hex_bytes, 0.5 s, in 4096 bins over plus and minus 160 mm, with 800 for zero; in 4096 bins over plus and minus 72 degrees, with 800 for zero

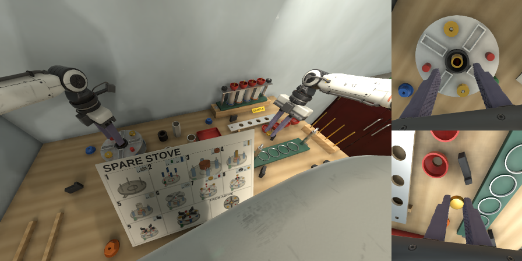R 361 477 412, -27 95 -14, 47 0 -88, 23. L -336 427 332, 0 100 1, 87 1 -50, 59. Base. Head -24 49. Camera 1367, 0 75 66, 100 0 0

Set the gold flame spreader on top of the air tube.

3C26B4561827804875FFF2C071D6C47ED84D9AFC0F800800800800800
